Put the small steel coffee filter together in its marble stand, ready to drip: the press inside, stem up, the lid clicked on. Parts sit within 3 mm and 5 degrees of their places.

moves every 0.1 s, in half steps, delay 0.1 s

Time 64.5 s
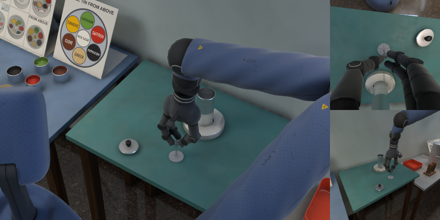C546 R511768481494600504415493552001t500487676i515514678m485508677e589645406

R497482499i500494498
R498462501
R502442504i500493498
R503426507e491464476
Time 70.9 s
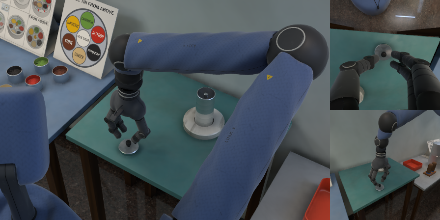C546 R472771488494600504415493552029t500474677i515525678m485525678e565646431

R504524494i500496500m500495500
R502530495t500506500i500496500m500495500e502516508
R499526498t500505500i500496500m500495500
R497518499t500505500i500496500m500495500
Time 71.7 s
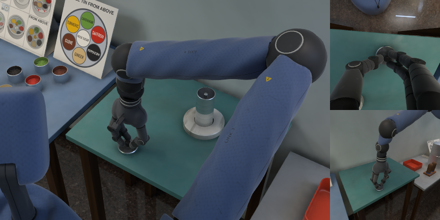C546 R473778487494600504415493552008t500485677i515517678m485515678e565650433

Ri500499500m500499499
Rt500505498i500498499m500497498
Rt500509496i500495498m500495497
R497496499t500511495i500493497m500492497
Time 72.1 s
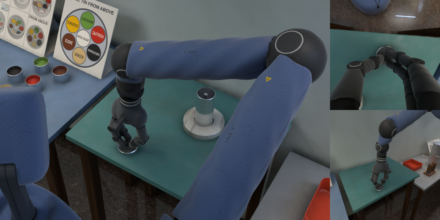C546 R473778487494600504415493552005t500487677i515516678m485513678e565650433

R499482498
R500466500i500492497
R509448505
R520436510
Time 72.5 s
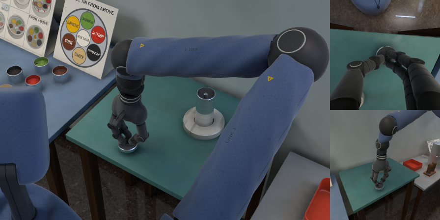C546 R473773487494600504415493551003t500488676i515515678m485512678e565648432

R536428516e515460460
R549424521e517460457
R561428527e522466457
R568434532e523472459
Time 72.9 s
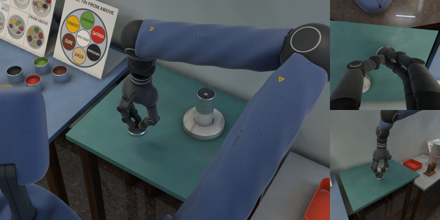C546 R483758491494600504415493552003t500488676i515515678m485512678e569640423

R572440533e520478462
R573446534e517480466
R578450534e514482469
R578454534e512484473
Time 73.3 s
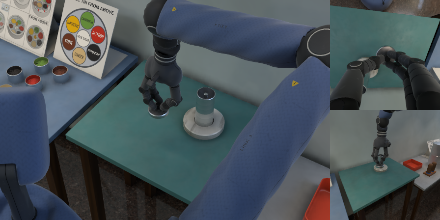C546 R499746499493600504415492552003t500488676i515515678m485512678e574634414

R581456537
R581462537
R584468538
R582472539e501494493
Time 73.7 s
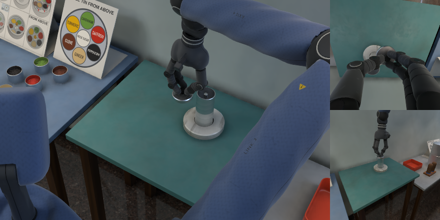C546 R518738507493600503415492552003t500488676i515515678m485512678e576631408

R575484534e499496498
R561498527
R535518514
R511528504
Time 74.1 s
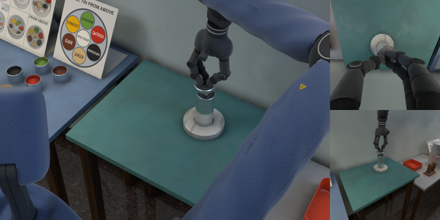C546 R533736513493600503415492552003t500488676i515515678m485512678e577631407

R497520499
R495506498
hold
R497498499
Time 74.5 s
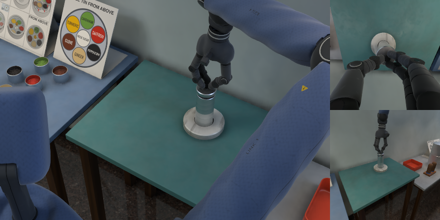C546 R534740513494600504415493552003t500488676i515515678m485512678e578633408

hold
hold
hold
R497500499
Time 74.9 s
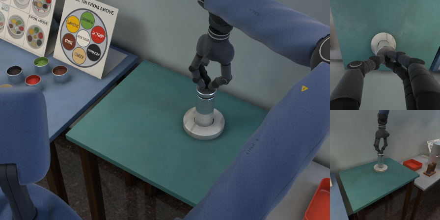C546 R534740513494600504415493552003t500488676i515515678m485512678e578633408

R499504498
R499508498
R497508499
R497508499
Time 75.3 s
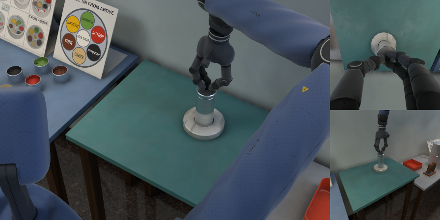C546 R534742513494600504415493552003t500488676i515515678m485512678e579634408

R497508499
R497510499
R497508499
R497508499
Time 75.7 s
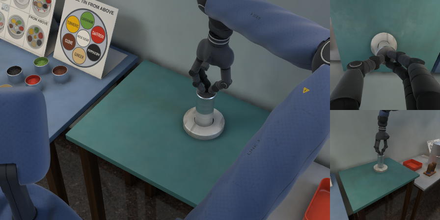C546 R534744513494600504415493552003t500488676i515515678m485512678e580635409

R496508500
R496512500
R497516499
hold
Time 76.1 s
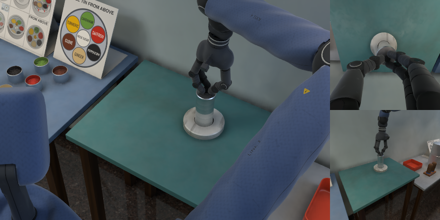C546 R534745513494600504415493552002t500489676i515515677m485511677e580636409

hold
Rt500507497i500492497m500495498
R497504499t500503499i500496499m500498500e495500504
R497496499t500499500i500500501m500501500
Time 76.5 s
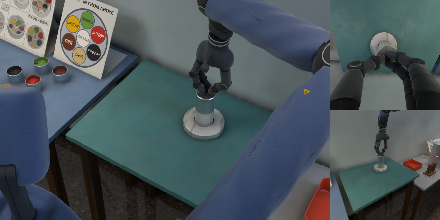C546 R534745513494600504415493552002t500489676i515515677m485511677e581637409

R496494500t500499500i500502500m500502500
R497492499t500498500i500503500m500503500
R497480497t500497500i500504500m500504500
R497464497t500490500i500509500m500510500
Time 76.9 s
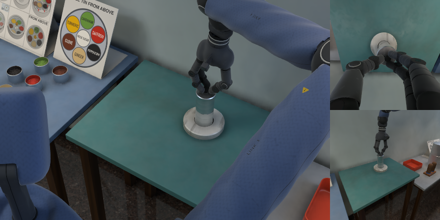C546 R534744513494600504415493552007t500486676i515518678m485514678e580636409

R495448498t500482501i500518500m500518500
R496438500t500480501i500521500m500523500e481472491
R497434499i500511500m500514500e478468490
R497434499i500502500m500505500e479470492
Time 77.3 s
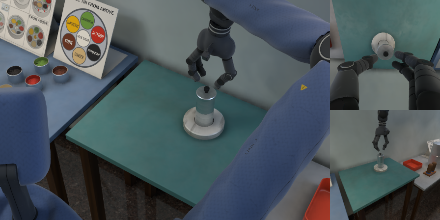C546 R534733513494600504415493552046t500467677i515537678m485534678e577631406

R497446499i500497500
R497460499
R497478499i500499500
R498490501
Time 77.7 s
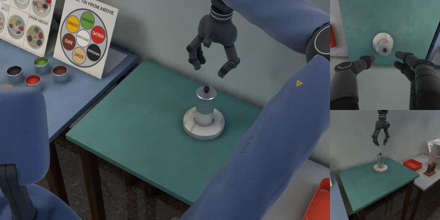C546 R534723513494600504415493552050t500463677i515536678m485536678e574625404

R498496501
hold
hold
hold
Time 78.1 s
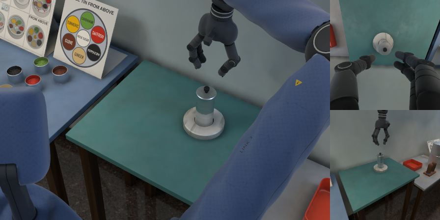C546 R534722513494600504415493552050t500463677i515536678m485536678e573624404

hold
hold
hold
hold
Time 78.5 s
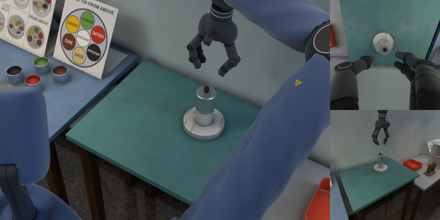C546 R534722513494600504415493552050t500463677i515536678m485536678e573624404

hold
hold
hold
hold
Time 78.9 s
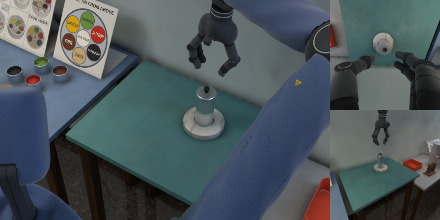C546 R534722513494600504415493552050t500463677i515536678m485536678e573624404

hold
hold
hold
hold
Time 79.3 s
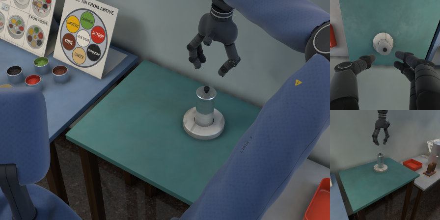C546 R534722513494600504415493552050t500463677i515536678m485536678e573624404

done
